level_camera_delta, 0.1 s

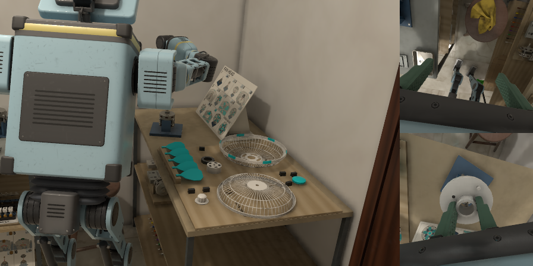R -131 534 1859, -2 100 0, -69 -1 72, 33. L -567 511 1719, 0 100 0, 97 0 23, 110. Base. Camera 754, 3 37 93, 100 -7 0

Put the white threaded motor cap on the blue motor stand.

R514511509500500500469 L500500500 B500500500
